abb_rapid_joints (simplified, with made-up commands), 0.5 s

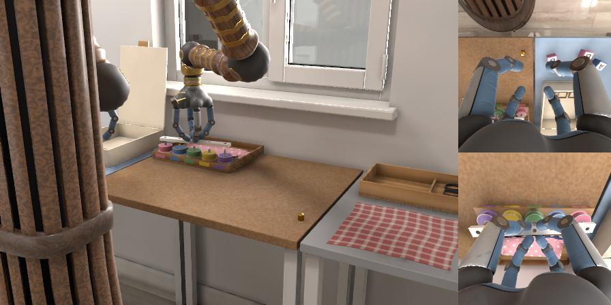R joints 7 44 -71 74 41 -91 13, 649 96 99, 0 0 -100, 70 71 0, 24, tips 0 -22 176, 22 -4 175, -4 21 175, -21 5 175. L joints -92 42 130 136 -31 -104 -100, 359 287 149, 0 0 -100, -71 70 0, 70, tips 0 45 179, 45 0 178, 0 -45 179, -45 0 179. Torso joints 502. Base. Camera -700 -824 560, 82 48 -30, 50 -87 0
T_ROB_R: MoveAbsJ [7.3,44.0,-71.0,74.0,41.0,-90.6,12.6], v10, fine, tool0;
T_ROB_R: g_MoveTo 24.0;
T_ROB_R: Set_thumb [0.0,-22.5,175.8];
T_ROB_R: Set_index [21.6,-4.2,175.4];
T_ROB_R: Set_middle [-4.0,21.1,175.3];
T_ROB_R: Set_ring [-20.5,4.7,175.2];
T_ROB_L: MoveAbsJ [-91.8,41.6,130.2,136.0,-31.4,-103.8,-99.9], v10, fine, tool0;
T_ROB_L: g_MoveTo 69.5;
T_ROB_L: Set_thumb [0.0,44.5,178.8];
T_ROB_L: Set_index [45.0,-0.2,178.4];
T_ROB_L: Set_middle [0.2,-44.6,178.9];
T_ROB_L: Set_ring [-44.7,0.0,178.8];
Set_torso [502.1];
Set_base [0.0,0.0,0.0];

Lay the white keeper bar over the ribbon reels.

T_ROB_R: MoveAbsJ [8.7,42.3,-70.6,74.3,40.8,-88.4,12.0], v30, fine, tool0;
T_ROB_R: g_MoveTo 9.1;
T_ROB_R: Set_thumb [0.0,-19.2,174.6];
T_ROB_R: Set_index [14.8,-0.1,172.2];
T_ROB_R: Set_middle [-0.1,15.4,172.3];
T_ROB_R: Set_ring [-13.9,0.1,171.8];
T_ROB_L: g_MoveTo 70.0;
T_ROB_L: Set_thumb [0.0,45.1,178.5];
T_ROB_L: Set_index [44.3,-0.2,178.1];
T_ROB_L: Set_middle [0.2,-45.1,178.4];
T_ROB_L: Set_ring [-45.1,0.0,178.8];
Set_base [0.1,0.1,0.0];
